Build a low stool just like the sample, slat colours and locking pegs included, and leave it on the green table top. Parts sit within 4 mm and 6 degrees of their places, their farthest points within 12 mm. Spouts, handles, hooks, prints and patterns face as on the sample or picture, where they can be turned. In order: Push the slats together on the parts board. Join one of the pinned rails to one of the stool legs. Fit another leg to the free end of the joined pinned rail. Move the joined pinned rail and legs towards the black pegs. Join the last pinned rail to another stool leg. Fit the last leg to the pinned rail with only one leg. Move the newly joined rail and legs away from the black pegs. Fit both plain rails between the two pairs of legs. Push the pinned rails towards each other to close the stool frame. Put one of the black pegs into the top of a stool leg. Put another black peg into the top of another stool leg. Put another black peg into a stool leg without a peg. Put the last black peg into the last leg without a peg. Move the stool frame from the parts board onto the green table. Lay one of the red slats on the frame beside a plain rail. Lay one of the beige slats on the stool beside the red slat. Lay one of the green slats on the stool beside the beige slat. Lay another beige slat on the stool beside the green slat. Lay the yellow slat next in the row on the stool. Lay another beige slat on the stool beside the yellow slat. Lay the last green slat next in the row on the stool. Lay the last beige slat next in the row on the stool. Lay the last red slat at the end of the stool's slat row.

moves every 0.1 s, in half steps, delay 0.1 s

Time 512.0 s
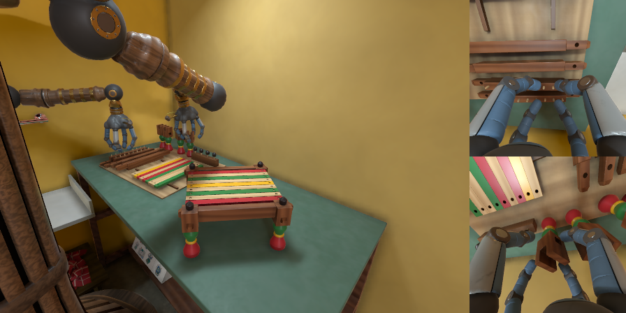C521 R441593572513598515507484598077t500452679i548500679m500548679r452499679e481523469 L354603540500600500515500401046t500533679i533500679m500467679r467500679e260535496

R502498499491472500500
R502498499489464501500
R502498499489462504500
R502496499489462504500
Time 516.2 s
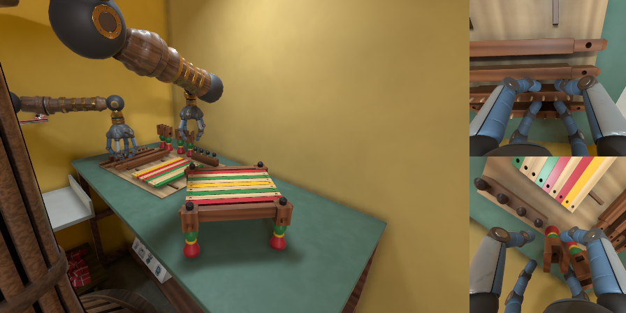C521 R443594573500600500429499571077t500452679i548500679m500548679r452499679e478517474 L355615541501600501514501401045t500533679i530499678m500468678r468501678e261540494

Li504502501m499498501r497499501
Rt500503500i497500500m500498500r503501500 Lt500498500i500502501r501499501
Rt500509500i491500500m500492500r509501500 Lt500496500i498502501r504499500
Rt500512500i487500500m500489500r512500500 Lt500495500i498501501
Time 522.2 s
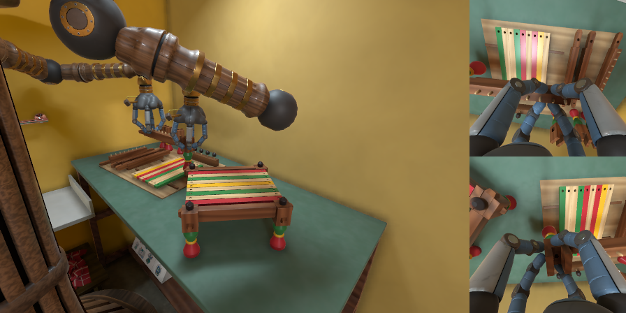C521 R455579488491599507489492599037t500479672i530491675m495535676r483499671e530524406 L401574526503600497404502473025t500522675i519506674m497478674r480492675e295510522

R490498506 L506498494t497478486
R490498506503498501500 L507498492t497478485
R487498505t501500500r500507500 L510498490t497478485
R484498504501498502500m518460472 L511498487t497478486
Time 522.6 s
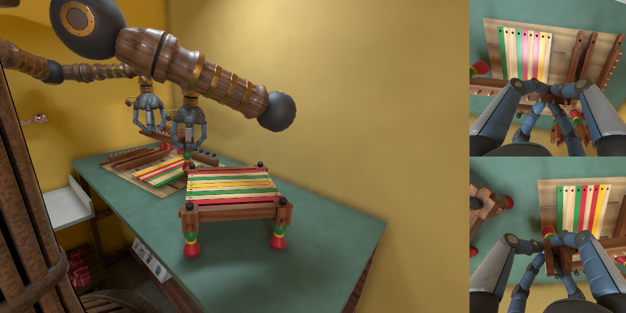C521 R454579489491599508489491599037t500478672i529491675m493535676r483498672e530525407 L402574525502600497404501472025t500522675i519507674m497478674r480492675e296510522

R482496508r501508500 L513498486t497478486
R482496508 L515498485t497478486
R482496508r501509500 L515498485t497478485
R482496508 L513498486t497478485r530527477
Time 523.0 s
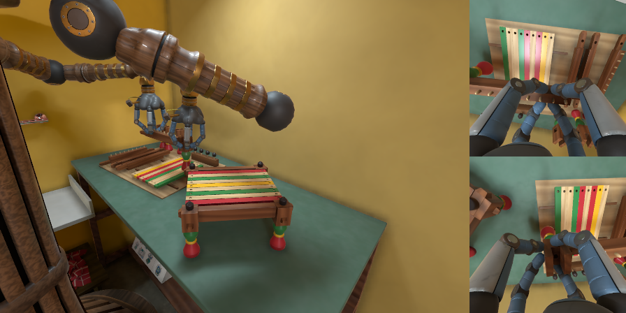C521 R452579490491599507488492599037t500478672i529491675m493534676r482497672e529525410 L404574524502600497404501472025t500522675i519506674m497478674r480493675e298510522

R482496508 L514498488t497478485
R482496508 L516498487t497478485
R482496508 L515498485t497478486
R482496508r502509499 L513498486t497478486
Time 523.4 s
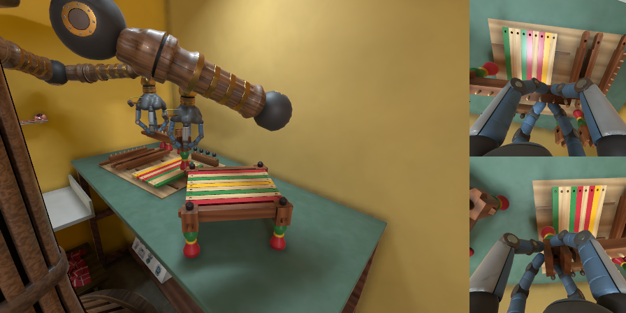C521 R450579491491599507488492599037t500478672i529491675m493534676r482497672e528525412 L406574522502600497404501472025t500522675i519507674m497478674r480493675e300510523

R483496507m520461473 L511498487t497477485
R498496497500500500500t500513492i468509481m508465481r519503486 L496498497499500498500t500479487i471493479m503528480r531507478
R500496496501500502500
Rt500511493i467509480m507465480
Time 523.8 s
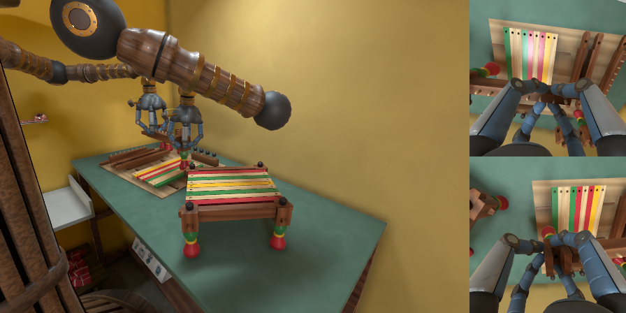C521 R450579491491599507488492599035t500479672i529490675m492534676r484497670e528525412 L406574522502600497404501472024t500522675i518508674m495479674r480491674e300511522

R497498499i467510480r516503489
Rm508465480 Li473491481m506528481r530510479
hold
R497500499502500499500 L499500498499502498500
R496508497i467511480r515503490 L499510498
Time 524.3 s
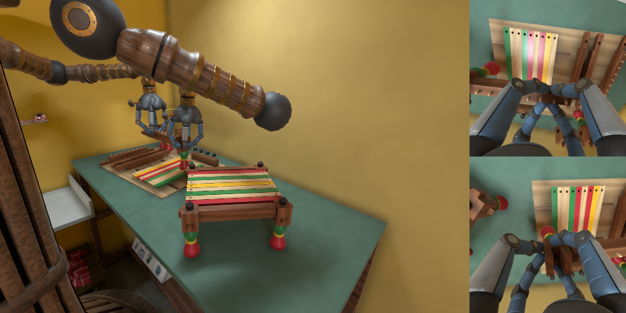C521 R450579491490599508488491599035t500479672i529490675m492534676r484497670e528526412 L406574522502600497404501472024t500522675i518508673m495479673r480491674e300511522

R496520497500500500500 L498520497
R497530499t500510494i467511479 L498530497t500479487i473490481m507528481r530511479
R499534498m509465479 L498536497499502498500
R499534498 L498536497
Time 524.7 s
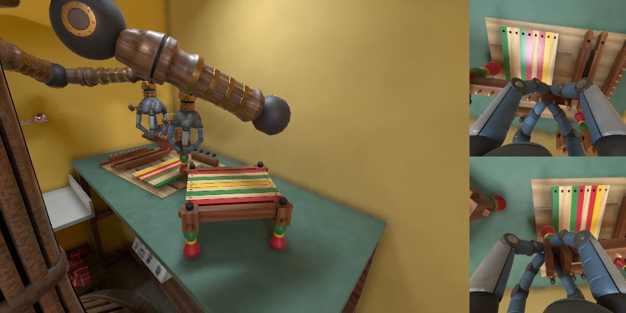C521 R450586491490599508488491599035t500479672i529490675m492534676r484497670e527529410 L406581522503600497404502473024t500522675i518508673m495479674r480491674e300515521

R499536498 L498536497r530512480
R499536498i466512479 L498536497
R497532499 L498534497e500514496
R497522499 L498524497
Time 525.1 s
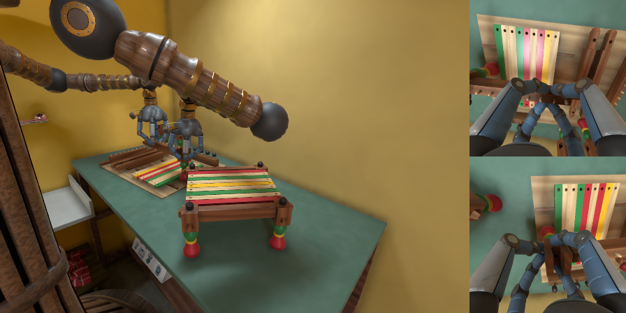C521 R450594491490599508488491599035t500479672i529490675m492534676r484497670e525533408 L406589522503600497404502473024t500522675i518508673m495479674r480491674e300519520

R496512497m509464479r514504491 L498514497
R497504499500500500500 Li473489481m508528481r530513479
hold
Ri466512478
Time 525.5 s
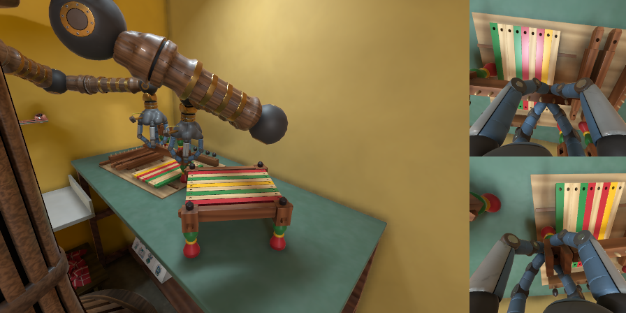C521 R450595491490599508488491599035t500479672i529490675m492533676r484497670e525534407 L406591522503600497404502473024t500522675i518508673m495479673r480491674e300520519

hold
R499498498500500500500i466513478 L499498498499502498500
Rm510464479r513504492 Li473488481m509528481r530514479
Rm510464478
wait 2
Lm510528481r530515479
